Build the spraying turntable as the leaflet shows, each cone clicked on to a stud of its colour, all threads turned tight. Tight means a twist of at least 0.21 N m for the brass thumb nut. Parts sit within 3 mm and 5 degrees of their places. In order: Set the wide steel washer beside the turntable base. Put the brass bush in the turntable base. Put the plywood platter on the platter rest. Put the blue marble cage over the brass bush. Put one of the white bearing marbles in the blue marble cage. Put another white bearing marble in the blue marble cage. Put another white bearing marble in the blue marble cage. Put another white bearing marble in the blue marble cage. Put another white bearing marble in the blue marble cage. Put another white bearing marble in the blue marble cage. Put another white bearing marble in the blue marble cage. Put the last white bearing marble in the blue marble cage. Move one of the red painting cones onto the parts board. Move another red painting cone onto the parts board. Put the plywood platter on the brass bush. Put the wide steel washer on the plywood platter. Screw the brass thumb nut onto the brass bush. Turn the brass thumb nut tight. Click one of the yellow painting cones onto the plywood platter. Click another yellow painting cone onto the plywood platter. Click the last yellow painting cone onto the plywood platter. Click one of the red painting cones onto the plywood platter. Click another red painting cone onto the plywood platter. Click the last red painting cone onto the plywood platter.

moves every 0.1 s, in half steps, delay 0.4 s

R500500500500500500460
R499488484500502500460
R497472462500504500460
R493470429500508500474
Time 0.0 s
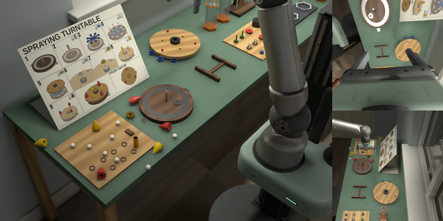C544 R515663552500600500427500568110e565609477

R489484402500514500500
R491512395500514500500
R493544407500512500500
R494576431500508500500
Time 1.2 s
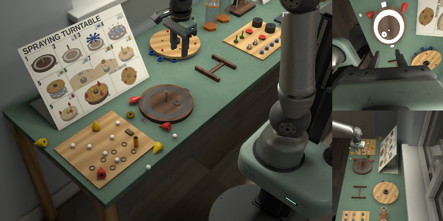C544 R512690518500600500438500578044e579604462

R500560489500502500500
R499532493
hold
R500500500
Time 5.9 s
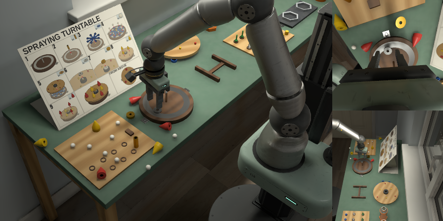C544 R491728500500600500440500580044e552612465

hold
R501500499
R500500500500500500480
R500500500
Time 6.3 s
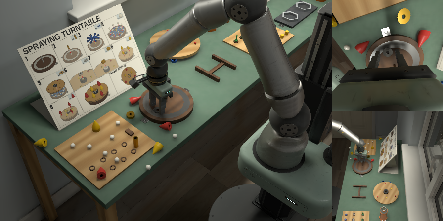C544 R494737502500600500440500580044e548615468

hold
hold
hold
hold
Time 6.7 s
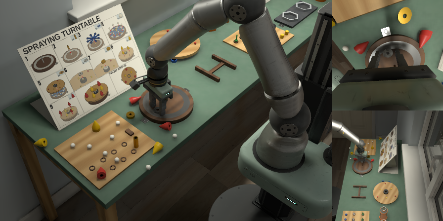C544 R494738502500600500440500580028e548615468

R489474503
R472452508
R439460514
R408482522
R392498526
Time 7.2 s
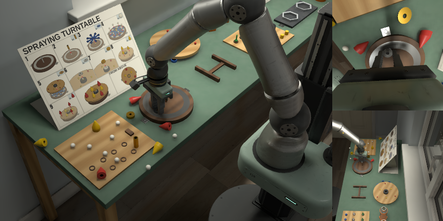C544 R493736502500600500440500580027e549614468

R392508526
R409534521501500501500
R430556517
R457554510
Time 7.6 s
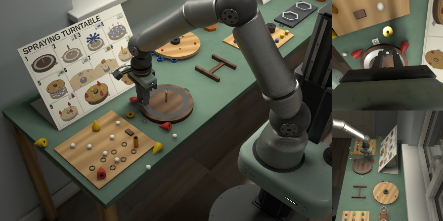C544 R478730506500600500440501580027e544617469

R483540505
R496520501
R500506500500500500512
hold
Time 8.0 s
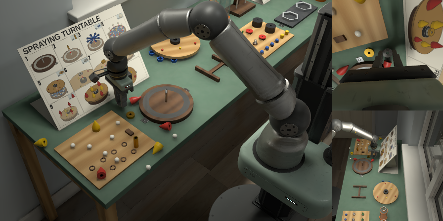C544 R459740510501600500440500580027e526632474

hold
hold
hold
hold
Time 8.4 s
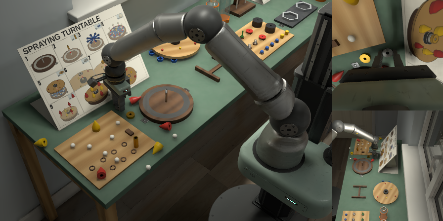C544 R459742510500600500440500580039e525633474

R505474487500500500493
R509444472
R515424452
R521420435
R526430417
R529452403
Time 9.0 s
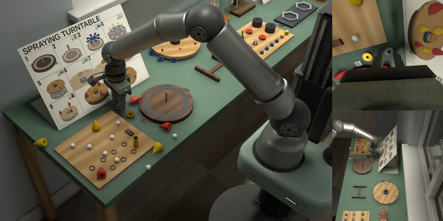C544 R459738509500600500440500580032e526632474

R532478395
R533494390
R533500393
R532500400
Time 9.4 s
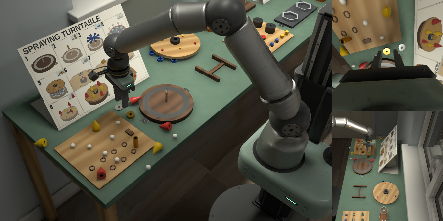C544 R464722493500600500440500580032e537621465

R523500426
R515500452
R508500479
R502500493
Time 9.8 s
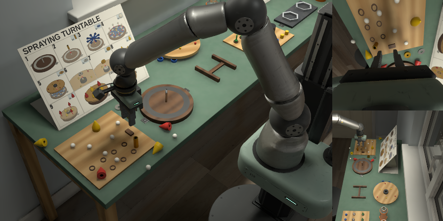C544 R472720469500600500440500580032e547614455

hold
hold
hold
R507522507
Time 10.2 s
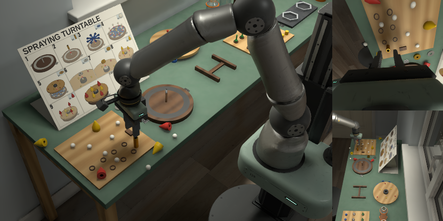C544 R475720460500600500440500580032e550612452

R514544512
R511554509
R504552504
R501542501
R500528500
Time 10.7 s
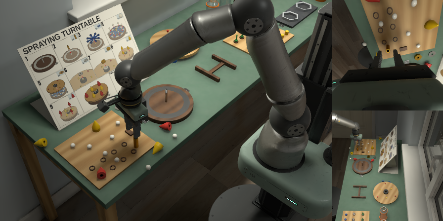C544 R476724461500600500440500580032e550613452

R500512500
hold
hold
R500500500500500500480
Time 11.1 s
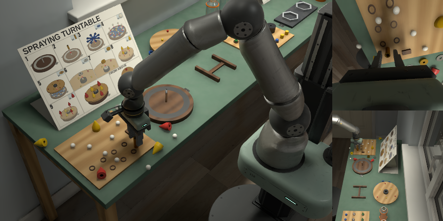C544 R477734462500600500440500580032e545615452

hold
hold
hold
hold
hold
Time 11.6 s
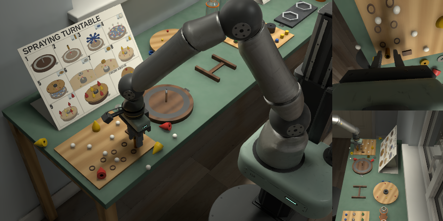C544 R477735462500600500440500580016e544616452

R503470506
R508438514
R516418534
R524412554
R534418573
R542434584
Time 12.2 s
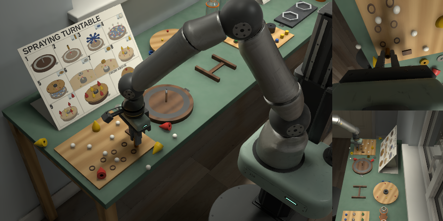C544 R477730463500600500440500580015e548614453

R546462594
R549486603
R549498606
R550502604
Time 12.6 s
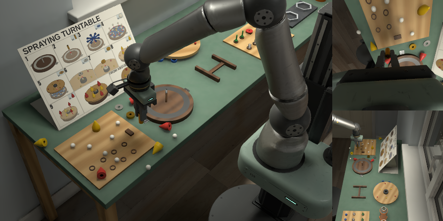C544 R482714474500600500440500580015e558609456

R548510596
R541520583
R524530551
R508532520
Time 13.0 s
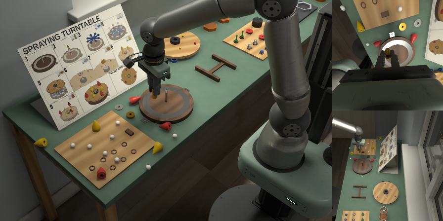C544 R493709496500600500440500580015e564607461

R501520504
R500506500
hold
hold
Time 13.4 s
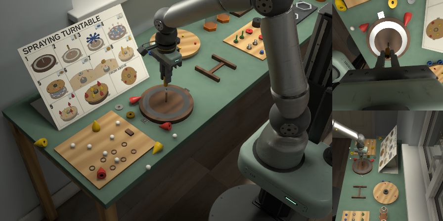C544 R502714513500600500440500580015e562609466

hold
R500510500
R500518500
R499514499
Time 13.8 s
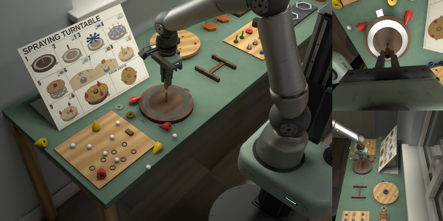C544 R502716514500600500440500580015e562609466

hold
hold
R500522500
R500546500
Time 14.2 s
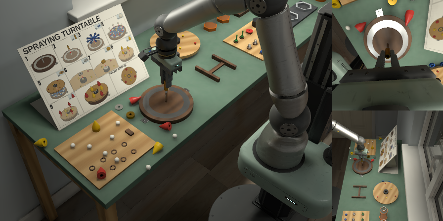C544 R501718514500600500440500580015e560609466

R500554500
R500550500
R499538499
R499524499
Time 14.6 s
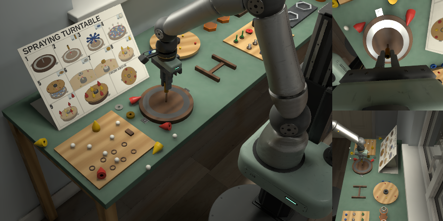C544 R501723513500600500440500580015e557610467

R499510499
R499504499500500500511
hold
hold
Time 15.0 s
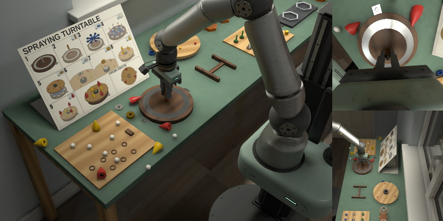C544 R502732514500600500440500580015e552613469

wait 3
R500466500
R501434507500500500536
R504428535
R506440569
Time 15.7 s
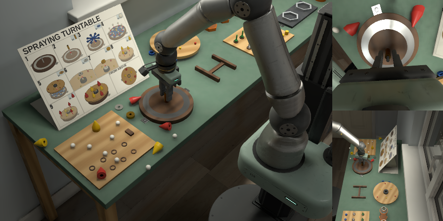C544 R501732513500600500440500580026e552613470

R509464599
R509486613
R509498622
R510500620
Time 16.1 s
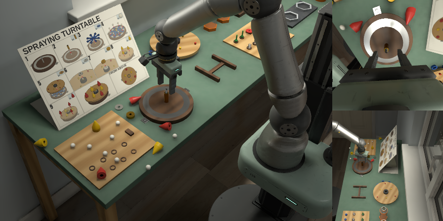C544 R502721517500600500440500580062e558610468

R510502620
R510502620
R510500620
R510500620
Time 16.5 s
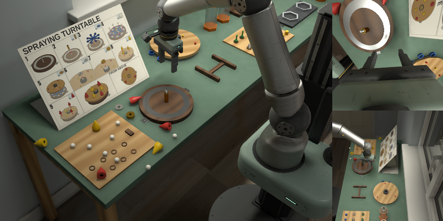C544 R504716544500600500440500580062e551617482

R510500620
R509502619
R509504613
R508508606
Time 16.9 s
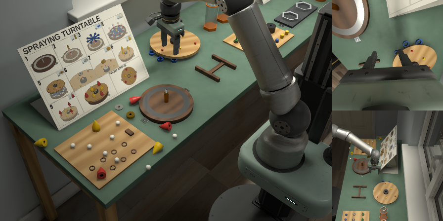C544 R506716568500600500440500580062e546625494

R505512581
R503516550
R501508521501500501500
hold
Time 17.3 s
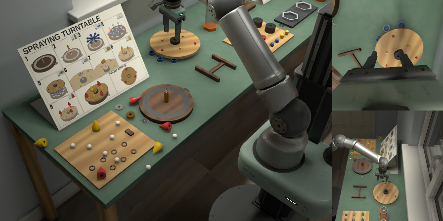C544 R508717597501600500440501580062e544645518

R500498500
hold
hold
R506526506499500501500
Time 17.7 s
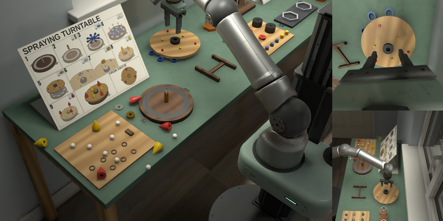C544 R509720606500600500440501580062e545653524

R513552510497500503500
R514566512497500503500
R510560507500500503500
R506548503
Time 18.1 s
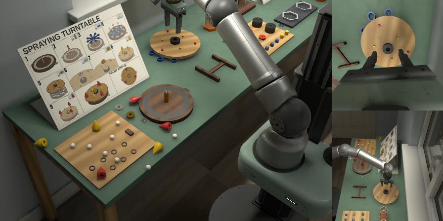C544 R509721607500600500440500580062e545653524

R501532501
R500516500
hold
R500498500
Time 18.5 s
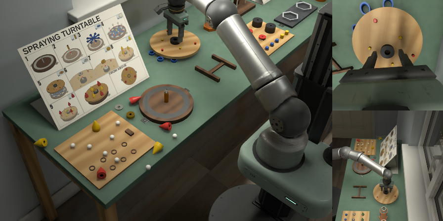C544 R512733608498600498440500580062e546657527

R499500501500500500460
R500500500500500500460
R500500500500500500460
R500500500500500500490
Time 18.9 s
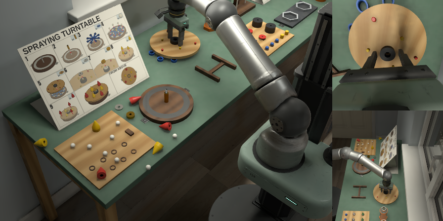C544 R512736608498600499440500580062e545658527

R500500500500500500490
R500500500500500500490
hold
hold
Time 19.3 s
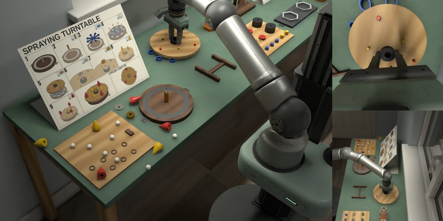C544 R512736608498600499440500580040e545658527

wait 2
R506474492
R516452482
R540452458500504500500
R565472435500506500500
R577484421501508499500
R575494420500508497500
R575500420500506497500
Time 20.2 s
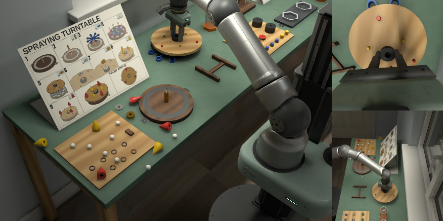C544 R514730605498600499440500580040e546653525

R578498420500506497500
R577498421500508497500
R572504425499508499500
R559514440499506499500
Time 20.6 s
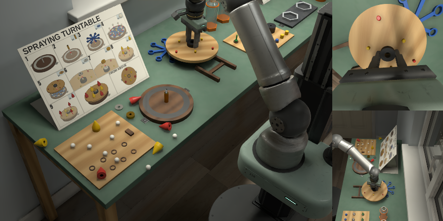C544 R531728588498600500445499584040e553633511

R542524457
R520526478e497498497
R507522493
R501512499
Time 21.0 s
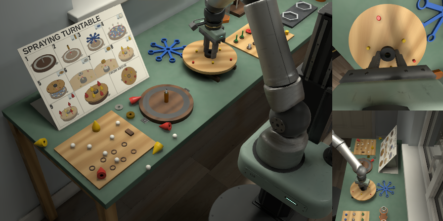C544 R549730570500600500450500587040e562619498

R501504501500500500513
R500500500
hold
hold
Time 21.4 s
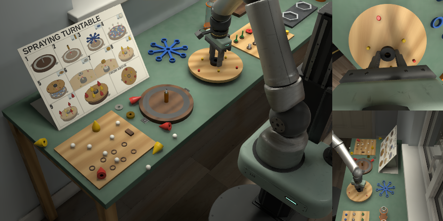C544 R552734567500600500450500587040e562619498

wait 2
R491474505500500500539
R477448514500498500500
R447454531500494500500
R415476551500492500500
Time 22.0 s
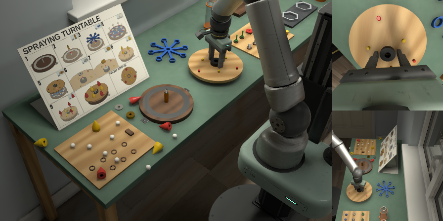C544 R552734567500600500450500587053e562619498

R401492559500490500500
R400498557500490500500
R400502557500490500500
R401502559501490501500
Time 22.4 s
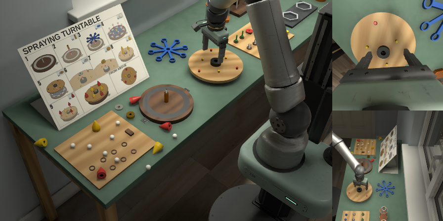C544 R546726571500600500449500586092e561618497

R404500559501488501500
R413500553501488501500
R434502538
R457502525501498501500
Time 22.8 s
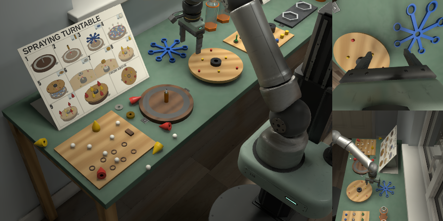C544 R521726585500600500442501581092e548633509

R480500514
hold
hold
hold
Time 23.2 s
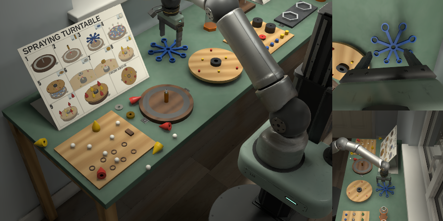C544 R504726595500600500436500577092e541646516

hold
R504524507500504500500
R507548513500510500500
R508560514500510500500
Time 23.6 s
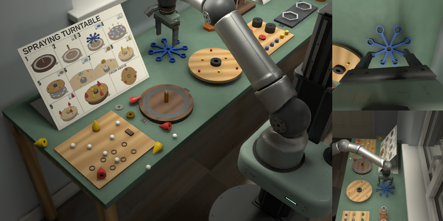C544 R502726596500600500436500577092e541647517

R507558510500508500500
R506546506
R501530501
R500514500
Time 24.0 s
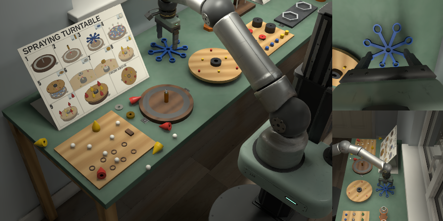C544 R503734598500600500440500580092e541651519

hold
hold
R500500500500500500476
hold
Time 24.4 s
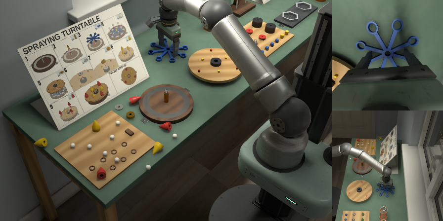C544 R504741599500600500442500581092e540654521

hold
hold
hold
hold
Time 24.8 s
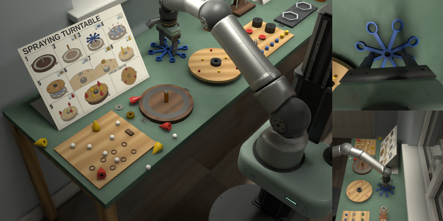C544 R504742599500600500442500581073e540654521

R500500500500500500506
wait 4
R499470490
R499438476500502500500
R499414456500504500500
R498410438499504499500
R497414419500504500500e507420424
R496430407500506500500
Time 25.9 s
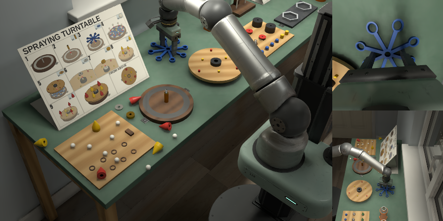C544 R504737598500600500442500582072e541649518

R497454395499508499500
R497476387499508499500
R497490381499508499500
R495496380499508499500
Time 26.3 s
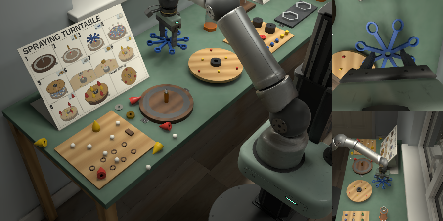C544 R504719582499600501445499584072e543632502

R497500381500508500500
R497500381500508500500
R497500381499508499500
R495502382499508499500
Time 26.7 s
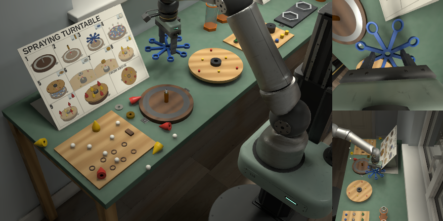C544 R503714560500600500450500586072e547621489

R498508391500508500500
R498518405499506501500
R497528442
R498532477
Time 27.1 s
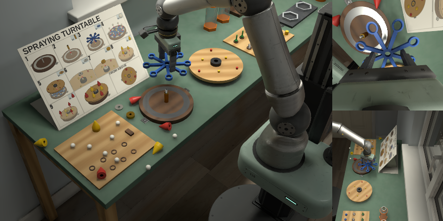C544 R502714534500600501455500589072e555613473

R500522494
hold
hold
hold
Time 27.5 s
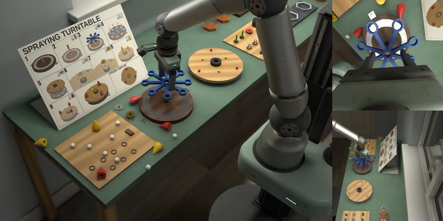C544 R502718514499600500459499591072e560609466

R499516501
R499534501
R499534501
R500522500
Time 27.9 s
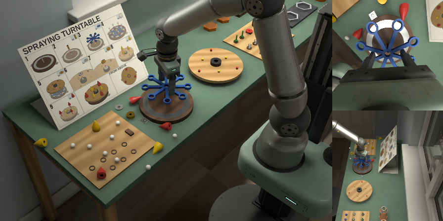C544 R502721513500600500459500591072e559610466

R500512500
hold
hold
hold
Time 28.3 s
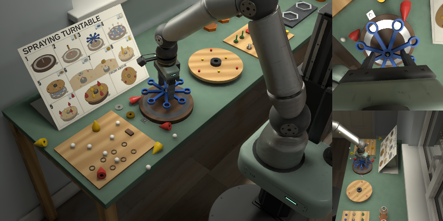C544 R501727514500600500459500591072e555611467

R500524500
R500548500
R500548500
R500532500
R500516500
